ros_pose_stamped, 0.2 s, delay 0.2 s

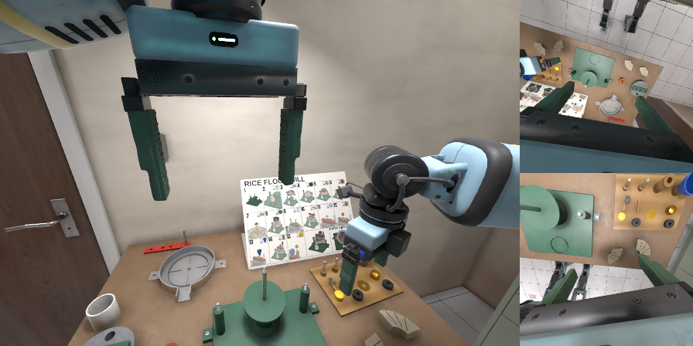R 400 -298 211, 0 2 -100, 28 -96 -2, 110. L 365 -45 450, 0 0 -100, 0 100 0, 110. Base. Head -16 20. Camera 195 -27 516, 90 -26 -34, -28 -96 0
right_pose: {position: {x: 0.4005, y: -0.2984, z: 0.2113}, orientation: {x: -0.990, y: -0.141, z: 0.000, w: 0.009}}
right_gripper: {position: 0.1100}
left_pose: {position: {x: 0.3647, y: -0.0446, z: 0.4496}, orientation: {x: -0.001, y: 1.000, z: 0.000, w: 0.001}}
left_gripper: {position: 0.1100}
base: {forward: 0.0000, left: 0.0000, turn_left: 0.000}
head: {pan: -0.280, tilt: 0.351}

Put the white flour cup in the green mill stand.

right_pose: {position: {x: 0.3992, y: -0.2971, z: 0.2122}, orientation: {x: -0.990, y: -0.141, z: 0.000, w: 0.008}}
left_pose: {position: {x: 0.3631, y: -0.0430, z: 0.4503}, orientation: {x: -0.001, y: 1.000, z: -0.001, w: 0.002}}
base: {forward: 0.0320, left: -0.0318, turn_left: -0.040}
